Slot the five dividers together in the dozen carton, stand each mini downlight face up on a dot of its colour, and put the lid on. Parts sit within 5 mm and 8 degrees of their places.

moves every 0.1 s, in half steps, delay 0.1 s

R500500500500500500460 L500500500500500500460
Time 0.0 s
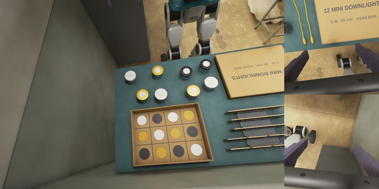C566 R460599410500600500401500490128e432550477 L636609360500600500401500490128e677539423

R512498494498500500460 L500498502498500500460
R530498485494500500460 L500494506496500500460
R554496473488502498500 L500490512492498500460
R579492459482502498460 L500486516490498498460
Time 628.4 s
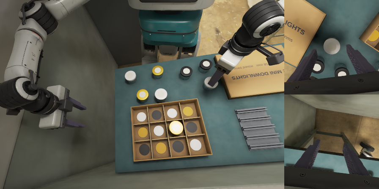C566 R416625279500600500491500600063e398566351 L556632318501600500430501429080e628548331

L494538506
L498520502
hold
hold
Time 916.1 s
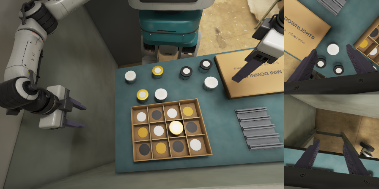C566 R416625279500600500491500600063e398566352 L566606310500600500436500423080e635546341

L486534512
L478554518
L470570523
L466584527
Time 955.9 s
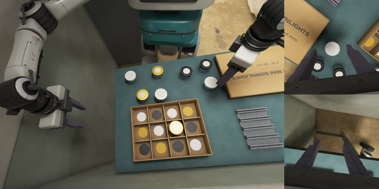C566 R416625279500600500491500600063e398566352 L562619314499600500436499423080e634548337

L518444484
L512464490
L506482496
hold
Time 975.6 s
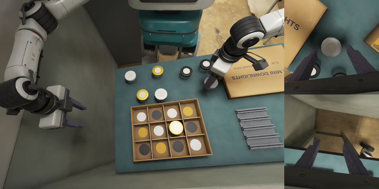C566 R416625279500600500491500600063e398566351 L555641320500600500436500423080e626550327

L518446486
L524430480
L530414475
L532406473e523482538
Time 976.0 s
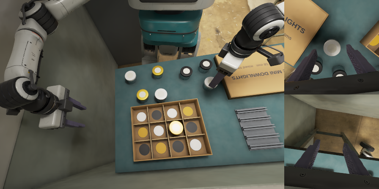C566 R416625279500600500491500600063e398566351 L558630317500600500436500423080e631549333

L530412475
L526426480
L518446486
L512464490
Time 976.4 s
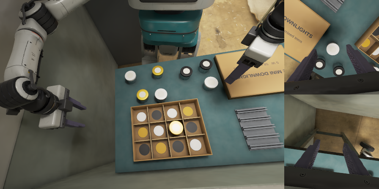C566 R416625279500600500491500600063e398566352 L565611312500600500436500423080e635546340

L506482494
L502494498
hold
hold
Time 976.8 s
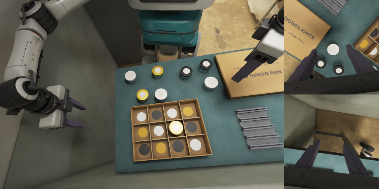C566 R416625279500600500491500600063e398566352 L566606310500600500436500423080e635546340

L494516504
L486534510
L478554518
L470570525e490504480
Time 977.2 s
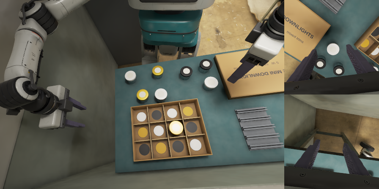C566 R416625279500600500491500600063e398566352 L564611312500600500436500423080e634546339

L466584529e482502472
L464592529e473506462
L470586525e475514462
L480574518e481514470
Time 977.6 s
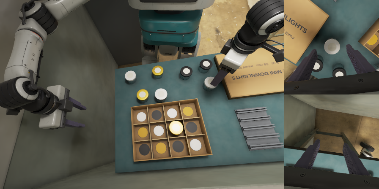C566 R416625279500600500491500600063e398566352 L557630318501600500436501423080e630547333

L488556510
L494538504
L498520500e500518494
L500506500
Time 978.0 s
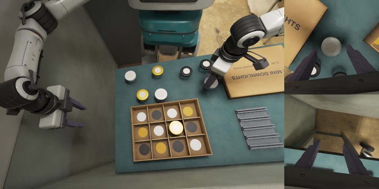C566 R416625279500600500491500600063e398566351 L555641320500600500436500423080e626550327

hold
hold
L504484496
L512466492
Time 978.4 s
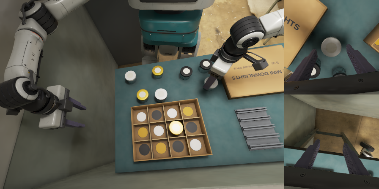C566 R416625279500600500491500600063e398566352 L555640320500600500436500423080e626551327

L518446486
L524430480
L530414475
L532406473e523484536
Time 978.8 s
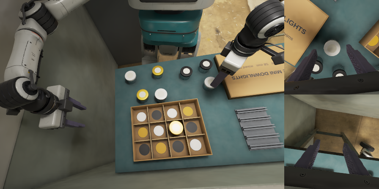C566 R416625279500600500491500600063e398566352 L559627316500600500436500423080e631550333

L530412475e514484528
L524426480e510486520
L518446486
L512464490
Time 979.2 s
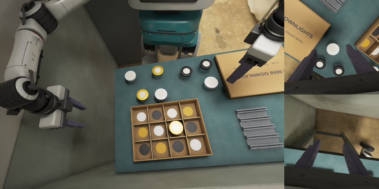C566 R416625279500600500491500600063e398566352 L565609311499600500436499423080e635547340

L506482494
hold
hold
hold
L494516506
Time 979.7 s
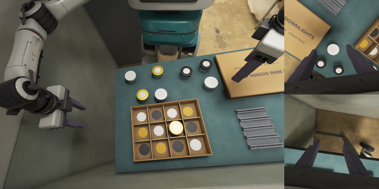C566 R416625279500600500491500600063e398566352 L566606310500600500436500423080e635546340

L486534512
L478554518
L470570525
L466584529e484506472
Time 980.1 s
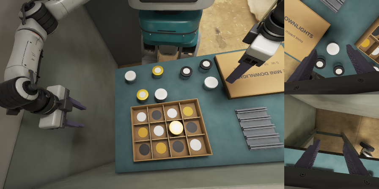C566 R416625279500600500491500600063e398566351 L564613313500600500436500423080e634547338

L466592529e477506466
L472586524500500502500e479510468
L478574518
L486556510
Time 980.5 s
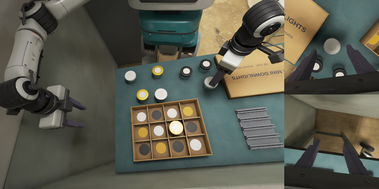C566 R416625279500600500491500600063e398566351 L557632318501600500436501423080e629549331

L494538504
L498520500
hold
hold
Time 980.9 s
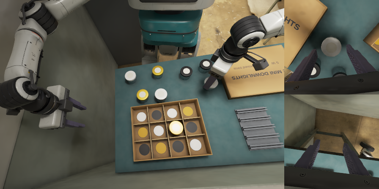C566 R416625279500600500491500600063e398566351 L555641320500600500436500423080e626551327

hold
L506484496
L512466492
L518446486
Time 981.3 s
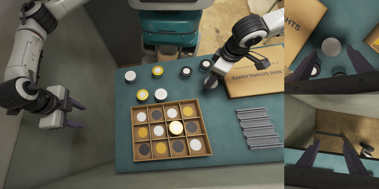C566 R416625279500600500491500600063e398566352 L556638319500600500436500423080e627551328

L524430480
L528414476e525482538
L532406473
L530412475
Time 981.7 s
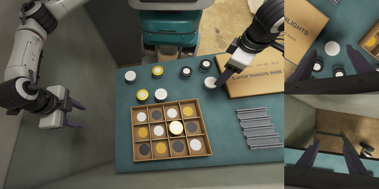C566 R416625279500600500491500600063e398566352 L561622315499600500436499423080e633549336

L526426480
L518446484
L512464490
L506482496
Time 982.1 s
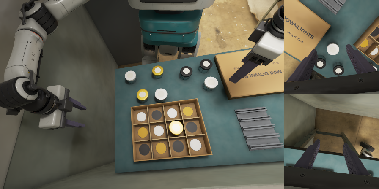C566 R416625279500600500491500600063e398566352 L566607311499600500436500423080e635547340

L502494498
hold
hold
L494516506
L486534512
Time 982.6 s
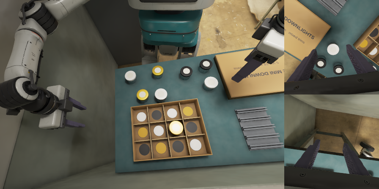C566 R416625279500600500491500600063e398566352 L566606310500600500436500423080e635547340

L478554518e492500488
L470570523e490500482
L466584527e482504472
L466592529
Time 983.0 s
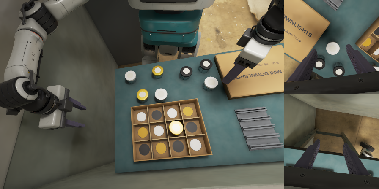C566 R416625279500600500491500600063e398566352 L562617314500600500436500423080e633547337

L472586524
L478574518
L486556510
L494540506
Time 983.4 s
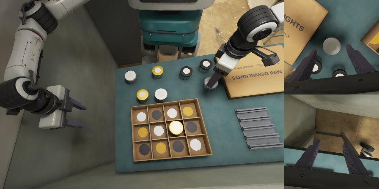C566 R416625279500600500491500600063e398566351 L556635319500600500436500423080e628550329

L498520502
hold
hold
L506484496
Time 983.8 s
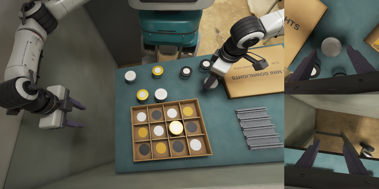C566 R416625279500600500491500600063e398566351 L555641320500600500436500423080e626552327

L512466490e512484520
L518446484
L522430480
L530414475
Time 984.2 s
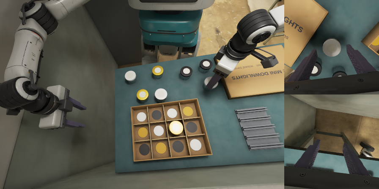C566 R416625279500600500491500600063e398566351 L557634318500600500436500423080e629549331

L532406473
L530412477
L526426480
L520444484
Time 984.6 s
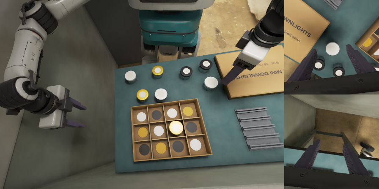C566 R416625279500600500491500600063e398566352 L563615313499600500436499423080e635548339

L512464490e498484506
L506482494
hold
hold
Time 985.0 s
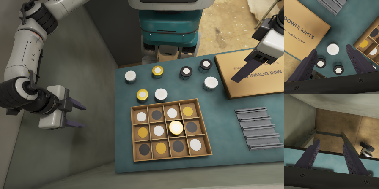C566 R416625279500600500491500600063e398566351 L566606310499600500436500423080e635546341

hold
L492516506
L486532512
L478552518
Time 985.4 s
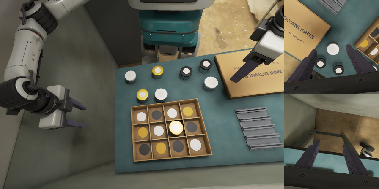C566 R416625279500600500491500600063e398566351 L565608311500600500436500423080e635546340

L470570525
L466586529
L464592529e471504462
L470586525
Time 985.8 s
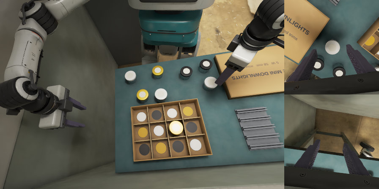C566 R416625279500600500491500600063e398566352 L559625316500600500436500423080e632548335

L480572518
L488556510
L494538504
L498520502
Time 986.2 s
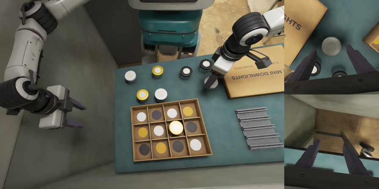C566 R416625279500600500491500600063e398566351 L555639320500600500436500423080e627550328

hold
L500500500
hold
L500496498
L506484496
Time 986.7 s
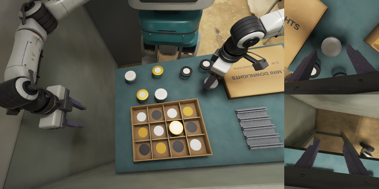C566 R416625279500600500491500600063e398566352 L555641320500600500436500423080e626551327

L512468492
L518448486
L522430480e519482532
L528414476
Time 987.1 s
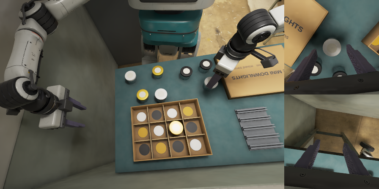C566 R416625279500600500491500600063e398566352 L557634318500600500436500423080e630550331

L532406473
L530412475
L526426480
L520446486
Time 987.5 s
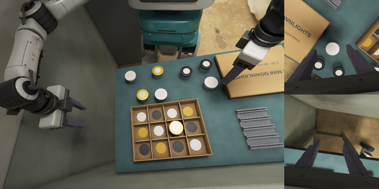C566 R416625279500600500491500600063e398566352 L563615313499600500436499423080e634547339

L512464490
L506482494
hold
hold
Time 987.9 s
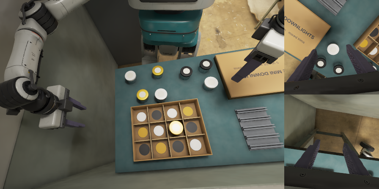C566 R416625279500600500491500600063e398566352 L566606310499600500436500423080e635547340

L500500500
L498502500
L494516504e496494498
L488532512
L478552518
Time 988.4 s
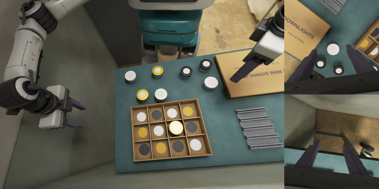C566 R416625279500600500491500600063e398566352 L566608311500600500436500423080e635546340

L470570525
L466584527
L464592529500500500500e473504462
L470586525e471504462
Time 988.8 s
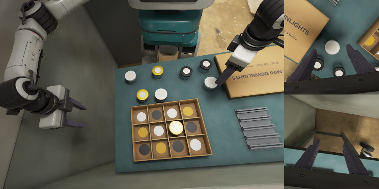C566 R416625279500600500491500600063e398566352 L559624316500600500436500423080e632547335

L480572518
L488556510
L494540504
L498520502
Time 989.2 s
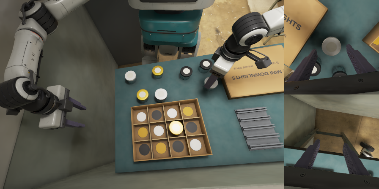C566 R416625279500600500491500600063e398566352 L555639320501600500436501423080e626549328

hold
hold
hold
L506484494
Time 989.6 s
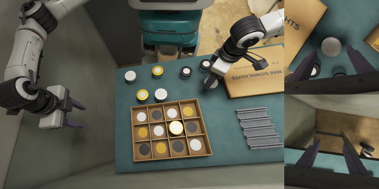C566 R416625279500600500491500600063e398566352 L555641320500600500436500423080e626550327

L512468490
L518448486
L524430482
L528412476
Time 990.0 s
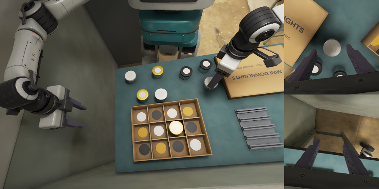C566 R416625279500600500491500600063e398566352 L558632317500600500436500423080e629550331

L532406473
L530412475
L524424478
L518444484
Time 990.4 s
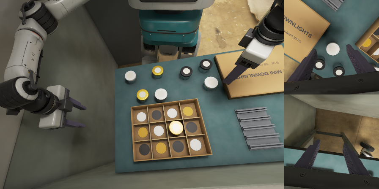C566 R416625279500600500491500600063e398566352 L564612312499600500436500423080e634548339

L512464490
L508484496
L502494498
hold
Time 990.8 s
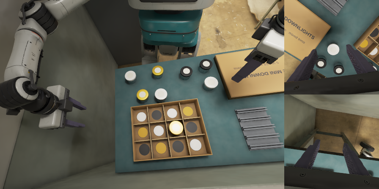C566 R416625279500600500491500600063e398566352 L566606310500600500436500423080e635547340

hold
L494516504
L486534510
L478554518e492500488
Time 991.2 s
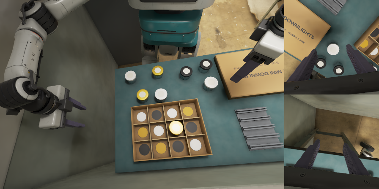C566 R416625279500600500491500600063e398566352 L566608311500600500436500423080e635547340

L470570525e488500482
L466584529e482506472
L467592531e475510464
L470586525
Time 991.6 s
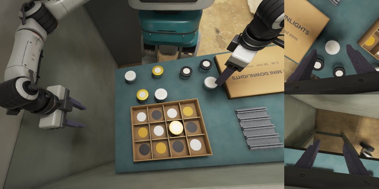C566 R416625279500600500491500600063e398566352 L559624316501600500436501423080e632547335

L478574518
L488556510
L494540504
L498520502
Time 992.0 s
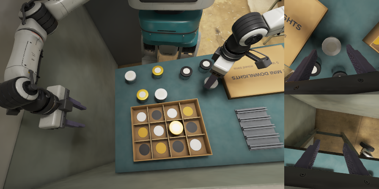C566 R416625279500600500491500600063e398566352 L555639320501600500436501423080e627551328

hold
L500500500
hold
L500498498
L506484496
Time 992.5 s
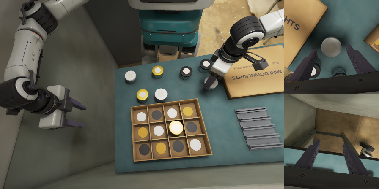C566 R416625279500600500491500600063e398566352 L555641320500600500436500423080e626552327

L512468492
L518448486
L524430480e521482534
L528414476e523480538
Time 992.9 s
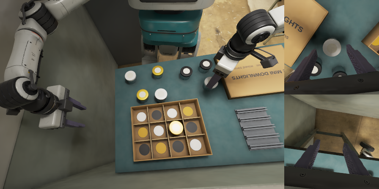C566 R416625279500600500491500600063e398566352 L557634318500600500436500423080e630551331

L532406473e521484536
L530412475
L526424480
L518444484
